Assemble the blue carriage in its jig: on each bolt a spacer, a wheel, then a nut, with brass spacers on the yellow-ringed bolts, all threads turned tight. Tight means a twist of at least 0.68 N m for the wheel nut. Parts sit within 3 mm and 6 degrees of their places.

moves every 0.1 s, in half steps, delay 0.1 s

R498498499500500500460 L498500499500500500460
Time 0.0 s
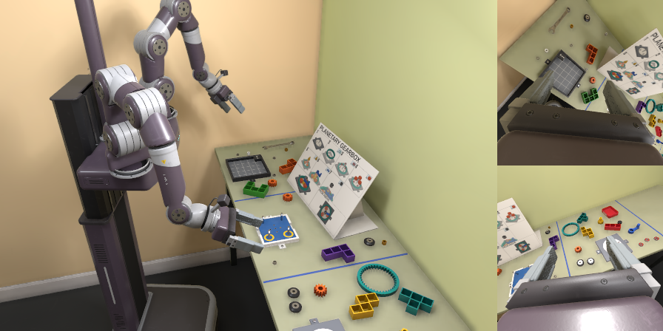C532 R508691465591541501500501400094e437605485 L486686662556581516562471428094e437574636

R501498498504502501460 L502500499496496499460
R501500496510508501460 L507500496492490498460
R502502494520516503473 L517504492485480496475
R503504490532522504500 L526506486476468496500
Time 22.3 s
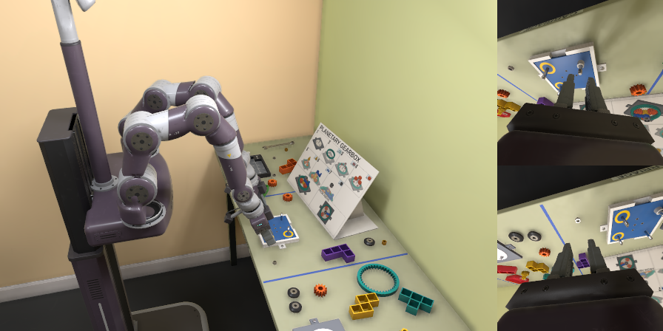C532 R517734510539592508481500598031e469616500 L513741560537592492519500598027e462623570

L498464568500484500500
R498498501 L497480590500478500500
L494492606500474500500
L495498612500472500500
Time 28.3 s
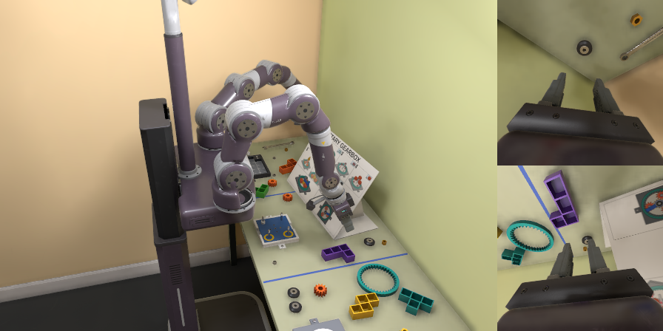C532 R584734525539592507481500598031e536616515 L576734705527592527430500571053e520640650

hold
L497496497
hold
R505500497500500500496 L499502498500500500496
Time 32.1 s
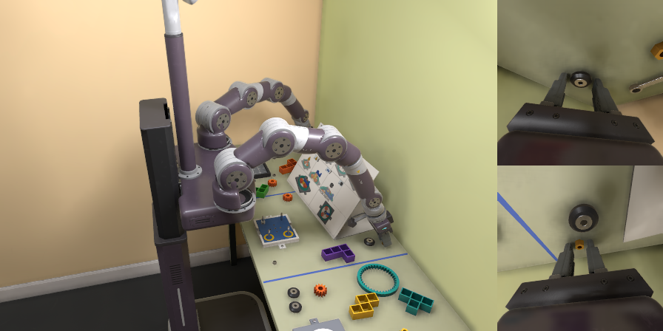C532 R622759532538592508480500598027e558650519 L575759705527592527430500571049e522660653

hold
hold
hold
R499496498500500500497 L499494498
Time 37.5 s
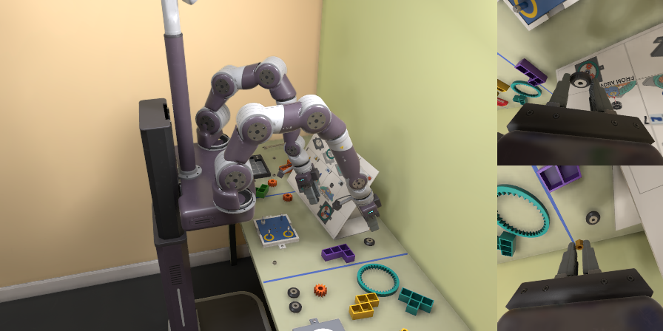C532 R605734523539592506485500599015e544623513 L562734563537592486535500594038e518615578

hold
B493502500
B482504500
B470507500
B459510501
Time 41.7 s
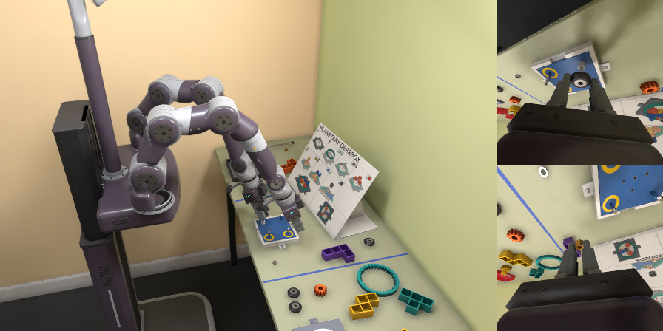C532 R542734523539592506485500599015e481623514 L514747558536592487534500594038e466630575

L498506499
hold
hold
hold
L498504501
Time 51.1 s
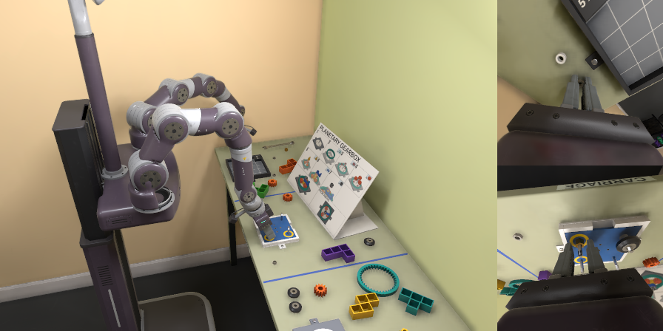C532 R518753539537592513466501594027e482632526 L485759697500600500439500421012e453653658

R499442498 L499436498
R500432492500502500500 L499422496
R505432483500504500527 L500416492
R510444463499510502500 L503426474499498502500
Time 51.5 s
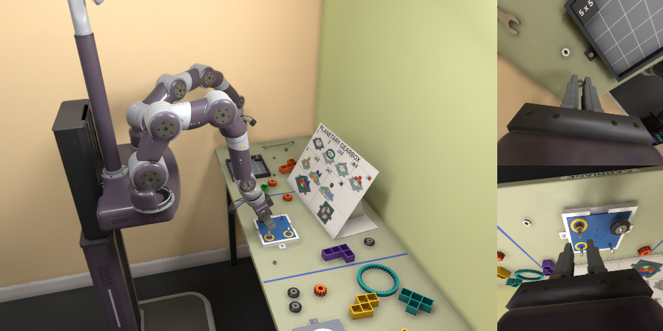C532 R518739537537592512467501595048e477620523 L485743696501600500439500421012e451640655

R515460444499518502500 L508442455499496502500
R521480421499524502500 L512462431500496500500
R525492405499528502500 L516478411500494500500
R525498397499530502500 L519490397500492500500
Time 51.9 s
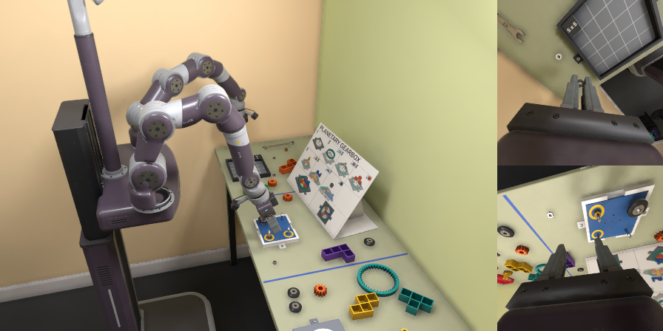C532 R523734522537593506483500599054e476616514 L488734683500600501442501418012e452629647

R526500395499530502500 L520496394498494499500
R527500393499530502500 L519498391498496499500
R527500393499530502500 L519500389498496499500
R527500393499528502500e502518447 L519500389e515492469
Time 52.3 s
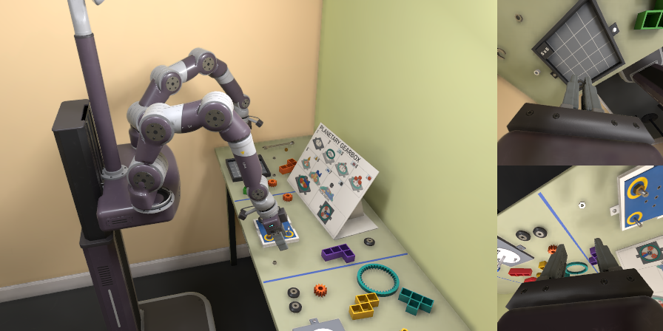C532 R529734500536593498506500600054e479617503 L492734659500600501446501416012e457622634

R524502395499528502500e495526451 L521498392500498500500e526482443
R520508402499524502500e505528452 L519498391
R517518413499520502500e518528455 L519498389
R513534437499514502500e521536466 L521500390498502499500
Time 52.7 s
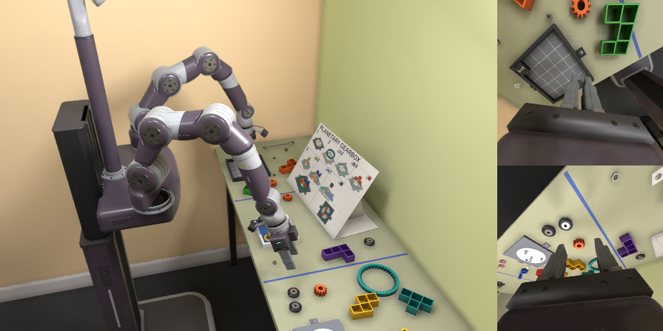C532 R534736481533594492523500597054e480622493 L497734635500600501446501416012e461619621

R509544459500508500500e521544477 L523500392e511502466
R501546480 L520500394498502501500e521500437
R498540493499502498500 L521498392
R497528497 L521500392498502499500
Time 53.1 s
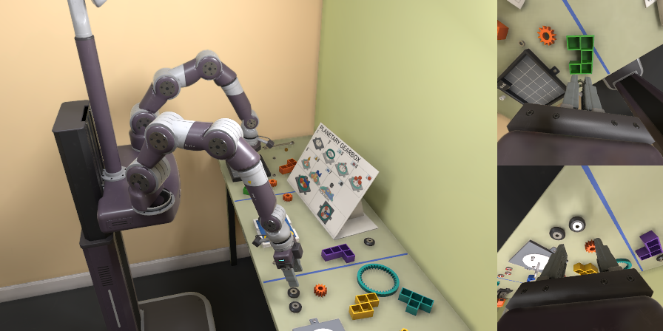C532 R535746475532594491527500596054e484630489 L502734612499600501445501416012e465618606

R496514499 L521502392
R498504499 L521500392
L521500392
L521500392
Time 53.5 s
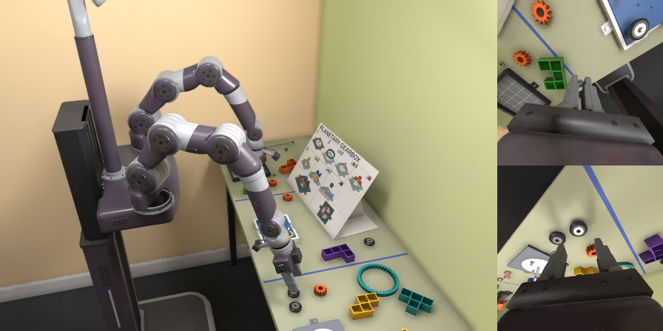C532 R535748475533594491527500596054e485632489 L506734588499600501445500417012e467620592

L520500394
L521504398499498498500
L519510406
L514522425498496499500
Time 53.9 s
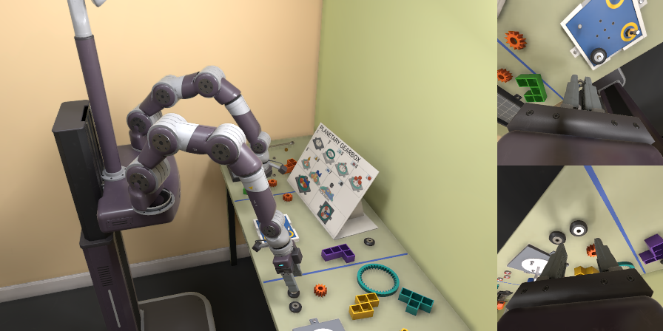C532 R535748475533594491527500596054e485632489 L511735566500600501445501416012e468625578

L510534447
L506542471
L501540488
L499530498
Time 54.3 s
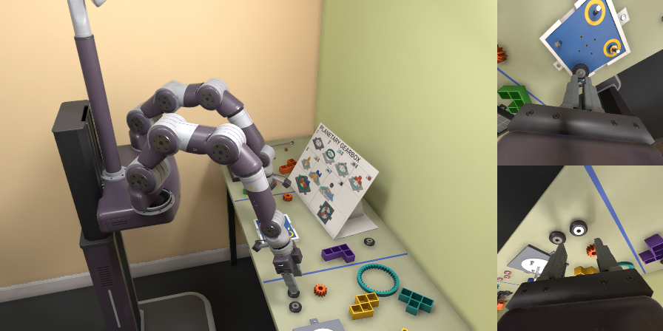C532 R535748475533594491527500596054e485632489 L512743558499600500447500415012e470633573

L498516499501500498500
hold
L498500501
hold
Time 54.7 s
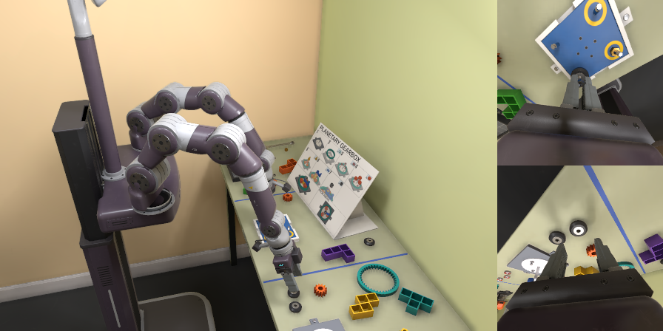C532 R535748475533594491527500596054e485632489 L512746558500600500447500415012e471634573

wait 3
R497496505e495504505 L497500505e502502501
Re497502505
hold
hold
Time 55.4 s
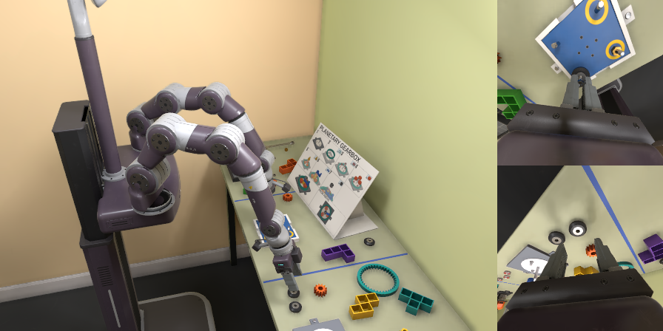C532 R535747475533594491527500596054e484632489 L512746558500600500447500415012e471634573

hold
L498502499
L499506498
L499510498
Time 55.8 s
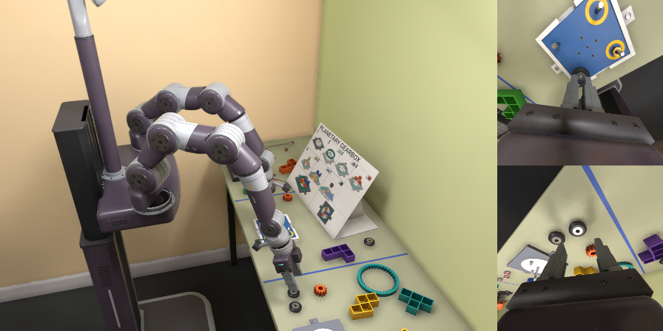C532 R535748475533594491527500596054e484632489 L512747558500600501447500415012e471635573

L498512499
L498510501
L498506501
hold
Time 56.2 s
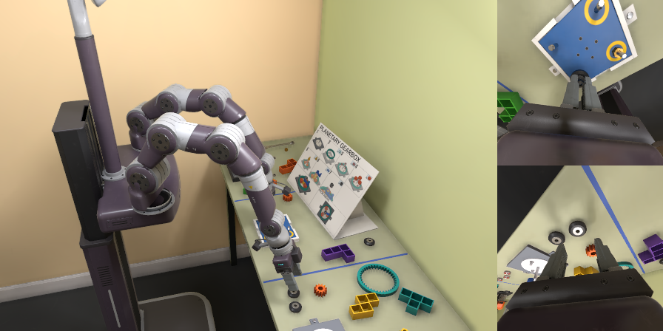C532 R535748475533594491527500596054e484632489 L512749558500600500447500415012e472637572

hold
hold
R498498501501506502500 L498500501500544500500
R498498501505512505500 L498500501500588500500
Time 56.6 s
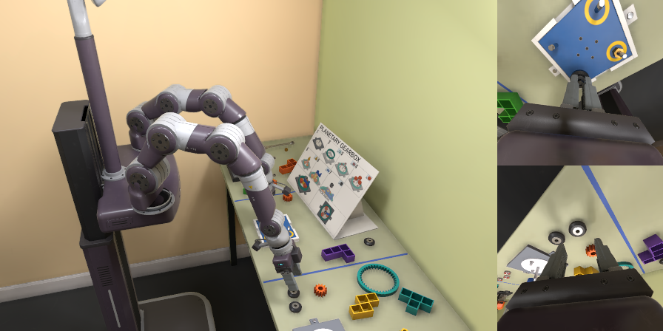C532 R535748475532594491528499596054e484632489 L512749558500600500436500423012e472637572

R498500501510522511500 L498500501498602499500
R498500501513532514500 L498500501498602501500
R495500503515536514500 L498500501499604502500
R495500503512538516500 L498500501500604500500
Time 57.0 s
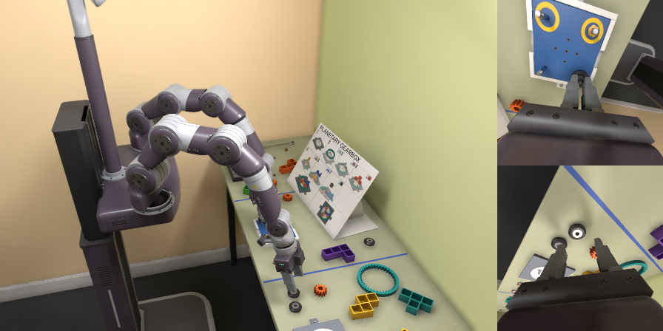C532 R535748476521598494549495587054e486633489 L512749558500600500401500490012e472637572

R496500501512540518500 L498500501500604500500
R496500501510540517500 L496500501499602502500
R496500501508538517500 L496500501499602502500
R496500501508536517500 L498500501499602502500
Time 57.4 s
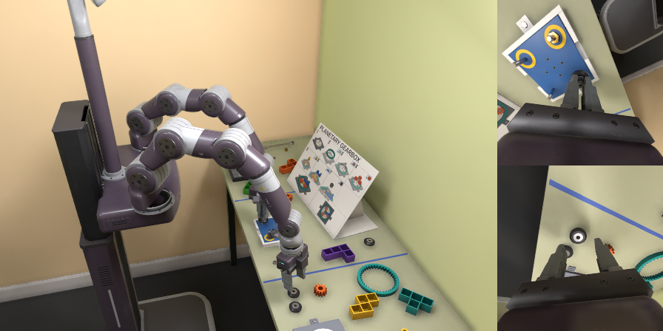C532 R534749476507600498573497568054e489636488 L512749558501600500422500562012e472637572

R496500501505526512500 L498500501499602502500
R498498501502516507500 L498500501499604502500
R498498501501508504500 L498500501499604502500
R498498501 L498500501499602502500
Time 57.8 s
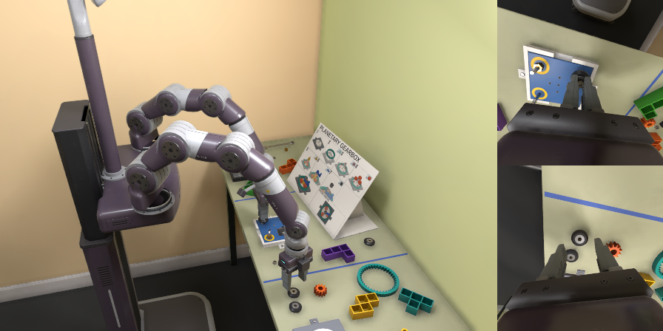C532 R534749476500600500582500557054e491638487 L512749558500600500489500599012e472637573

L498500501499602502500
L498500501498602501500
L498500501498602501500
L498500501500604500500
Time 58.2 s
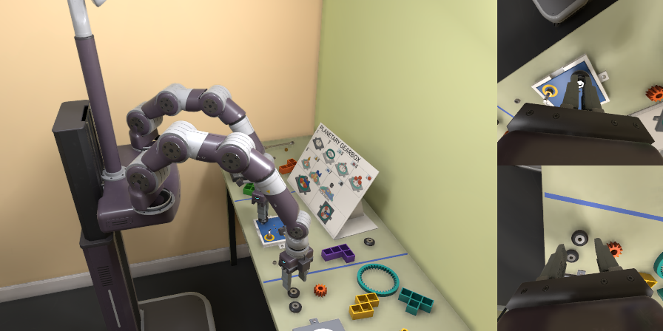C532 R534749475500600500582500557054e491638487 L512749558500600500561500579012e472637573

L498500501500604500500
L498500501499602502500
L499502502499602502500
L499502502498602501500
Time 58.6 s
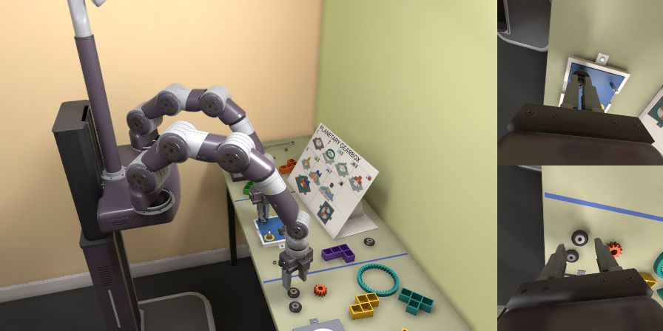C532 R534749475500600500582500557054e491638487 L512749558500600500599500513012e472637573

L500502500498602499500
L498502499500602500500
L498502499500604500500
L498502499498604501500
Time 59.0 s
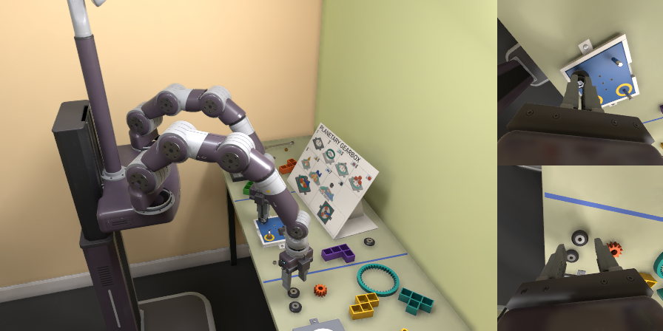C532 R534749476500600500582500557054e491638487 L512749558500600501580500440012e472637573

L498502499498602501500
L498502499500602500500
L498502499500602500500
L498502499498596501510
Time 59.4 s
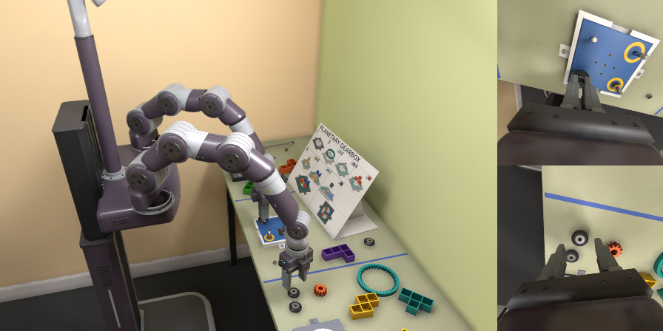C532 R534749475500600500582500557054e491638487 L513749558500600501515501401012e472637573

L498502501498560501508
L498500501500514500500
L498496501501458498500
L498496501501414498500
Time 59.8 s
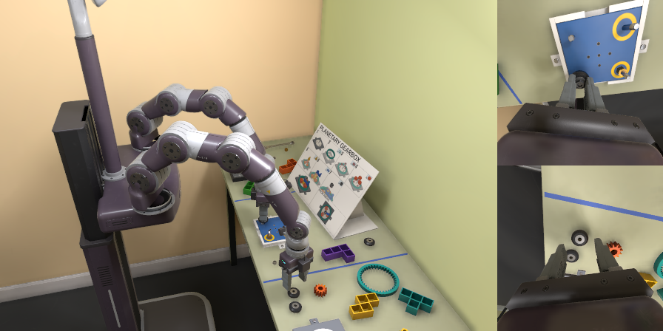C532 R534749475500600500582500557054e491638487 L513750558500600500501500400020e472638573

L498498501500394500500
L498498501500390500500
L498498501500392500500
L498498501501392498500
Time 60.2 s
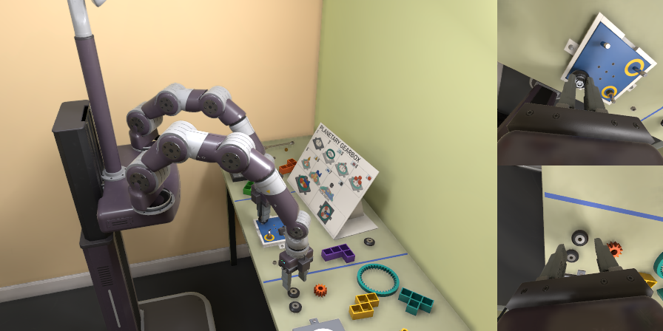C532 R534749475500600500582500557054e491638487 L512750558500600500573500432020e472638573

L498498501502392499500
L498498499502392501500
L498498499500392500500
L498498501501392498500
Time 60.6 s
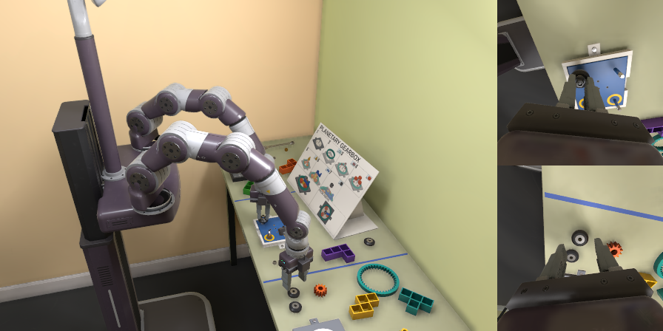C532 R534749475500600500582500557054e491638487 L512750558500600500600500507020e472638573

L497498503501392498500
L498496501500392500500
L498498501500392500500
L498498501500392500500
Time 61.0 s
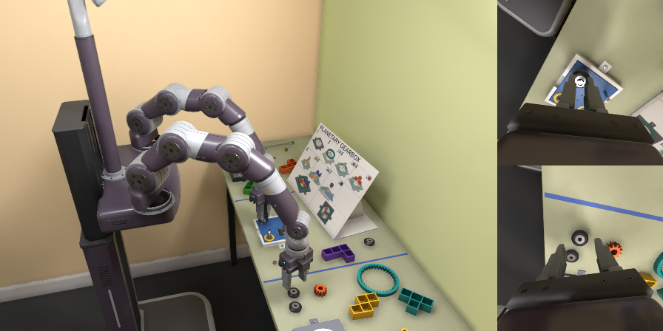C532 R534749475500600500582500557054e491638487 L512750558500600500563500578020e472638573

L498498501500392500500
L498498501501392498500
L498498501501392498500
L498498501500392500500
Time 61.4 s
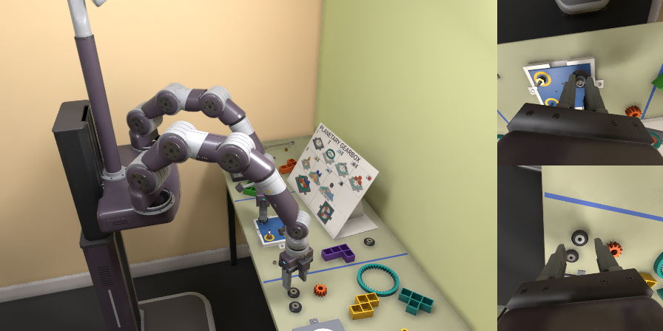C532 R534749475500600500582500557054e491638487 L512749558500600500486500599020e471637573

L498498501500392500500
L498498501500392500500
L498498501500392500500
L498498501501392498500
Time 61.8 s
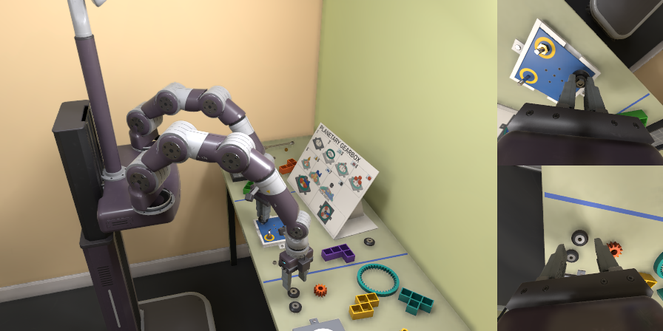C532 R534749475500600500582500557054e491638487 L512749558500600500418500558020e471638573

L498498501502392499500
L498498501500392500500
L498498501500392500500
L498498501501400498500
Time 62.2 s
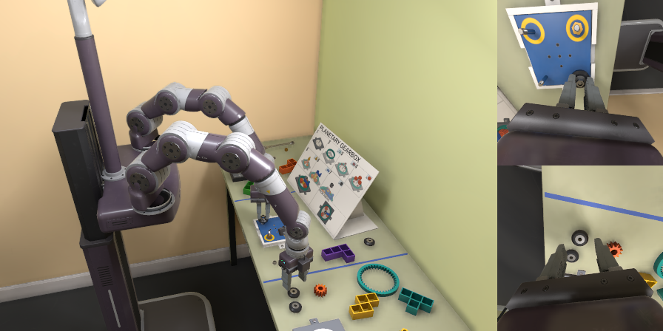C532 R534749475500600500582500557054e491638487 L512749558500600500402500479020e471638573

L498498501501438498500
L498498501500478500500
L498498501500496500500
hold
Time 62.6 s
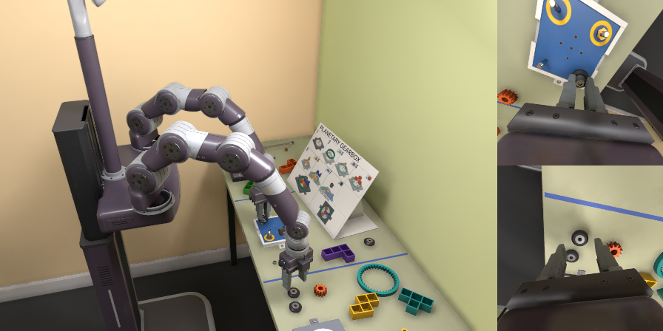C532 R534749475500600500582500557054e491638487 L512749558500600500412500453020e471637573

hold
R498506501500500500496 L498498499500490500500
R498516501 L498498499500480500480
R498530501 L498498501500486500500
R498540501 L498498501500502500500
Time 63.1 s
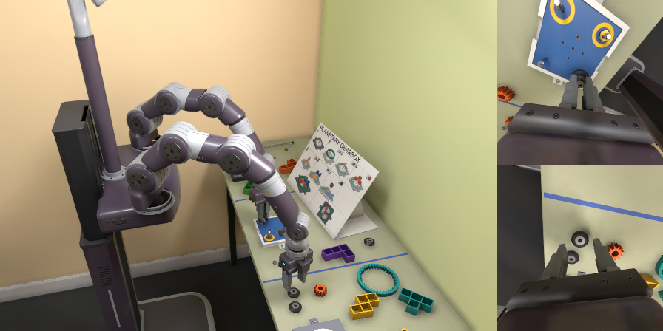C532 R534752476499600500582501557050e492641487 L512749558500600500416500445012e471638573

R498538501 L498500501500542500500
R498530501 L498500501500582500500
R498520501 L498500501500600500500
R498510501501500498487 L498500501498602499500
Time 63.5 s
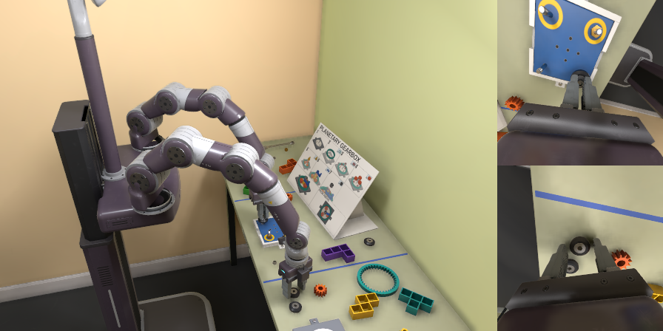C532 R534760476499600500582501557050e494647487 L512749558500600500401500483012e471637573

L498500501498602501500
L498500501499602502500
R500488500 L499500502500602500500
R500476500 L499500502500602500500
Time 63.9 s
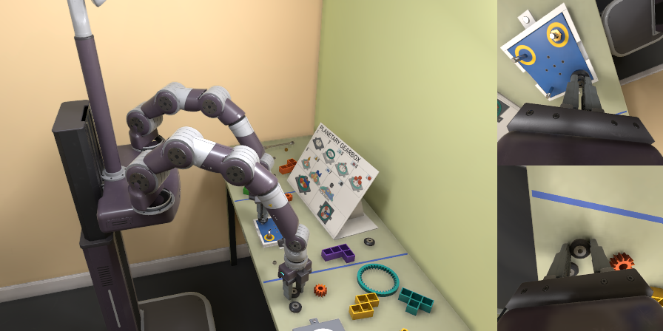C532 R534761476500600500582500557038e493647486 L512749558500600500418500557012e471638573

R498458501 L498500501500604500500
R496442501 L498500501499604502500
R498432501 L498500501499602502500
R498428501e493476502 L498500501498602499500e509498498
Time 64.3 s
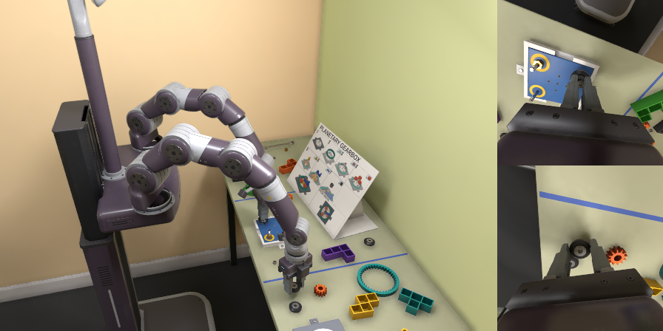C532 R534751475500600500582500557038e491638487 L512749558500600500481500598012e471638573

R499428502 L498500501498602499500
R499434502 L498500501499602502500
R496454501 L498500501499602502500
R498470501 L498500499500602500500
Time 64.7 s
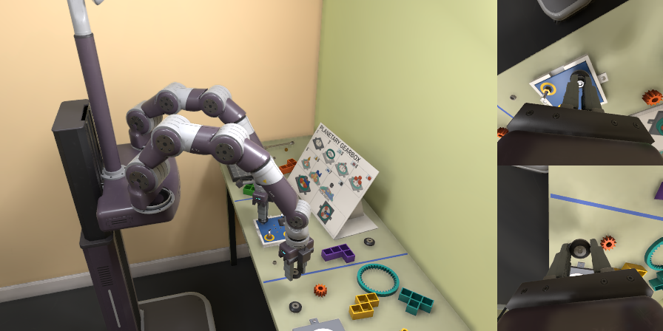C532 R534737476500600500582500557038e486629488 L512749558500600500555500583012e472637573

R498486501 L498500499500602500500
L498500499498604501500
L498500499498604501500
L498500499500602500500
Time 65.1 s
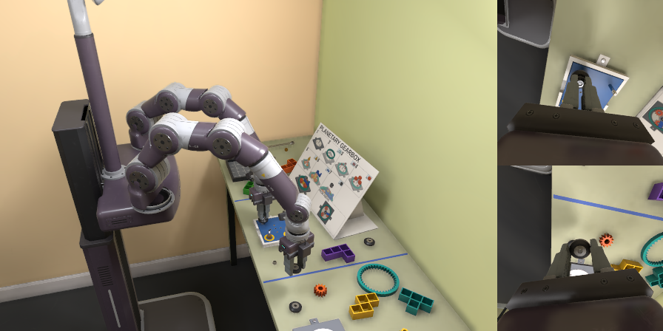C532 R534734476500600500582500557038e486628489 L512750558500600500598500520012e472637573

L498500499500602500500
L496500499499602502500
L496500499499602502500
L496500499498602501500
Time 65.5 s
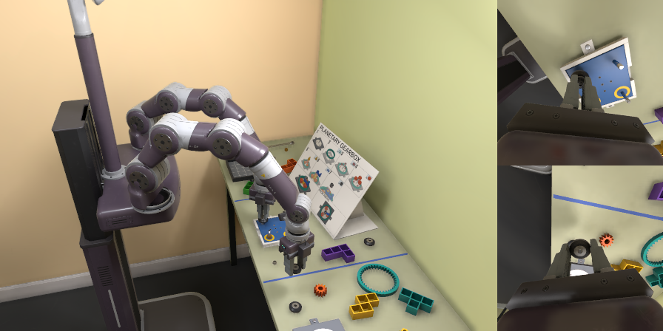C532 R534734476500600500582500557038e486628489 L512750558500600500584500446012e472637572

L496500501498602501500
L496500501499602502500
R498496501 L496500501499602502500
L498500501498596501510
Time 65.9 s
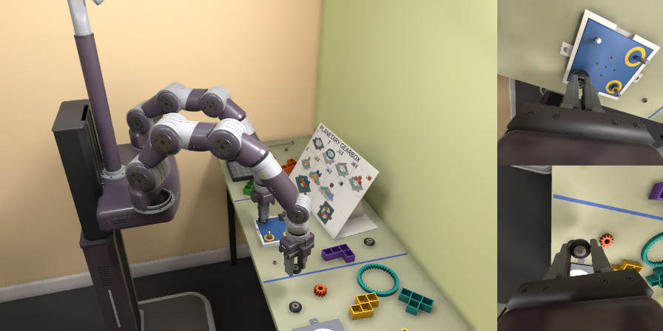C532 R534735475500600500582500557038e486628489 L512750558500600501523501403012e472637572

L498500501498560499508
L498498501500522500500
hold
L498498499500492500500
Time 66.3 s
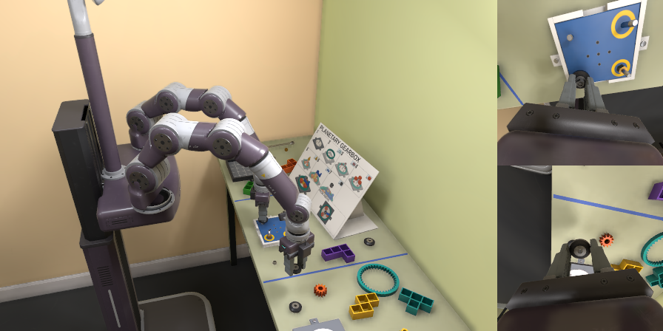C532 R534734475500600500582500557038e486628489 L512750558500600500485500401020e472637573

L498498499500452500500
L498498501501412498500
L499498502501394498500
L498498501500390500500
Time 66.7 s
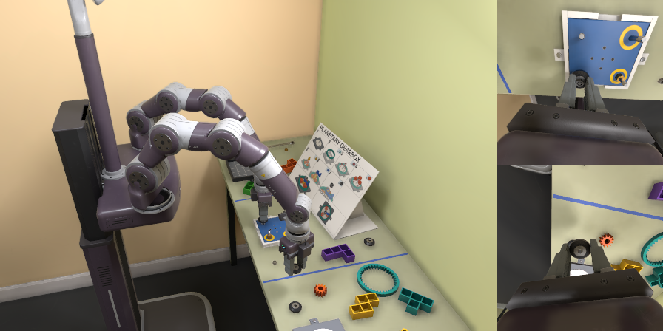C532 R534734475500600500582500557038e486628489 L512750558500600500530500405020e472637573

L498498501500390500500
L498498501501390498500
L498498501501392498500
L498498501500392500500
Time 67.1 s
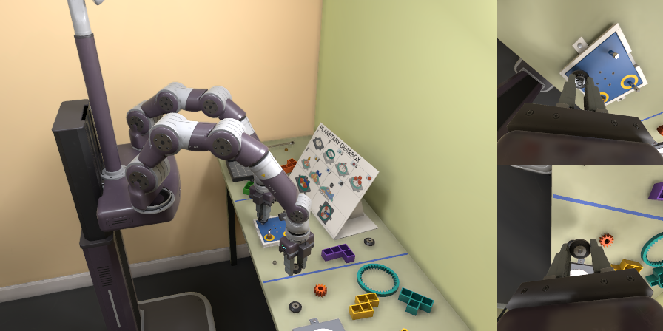C532 R534734475500600500582500557038e486628489 L512750558500600500591500458020e472637573

L498498501500390500500
L498498501502390501500
L498498501502390501500
L498500501501390498500
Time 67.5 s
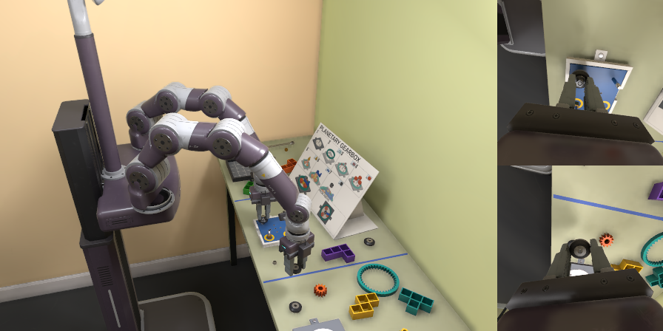C532 R534734475500600500582500557038e486628489 L512750558500600500593500538020e472638573

L498500501501392498500
L498498501500392500500
L498498501500390500500
L498498501501390498500
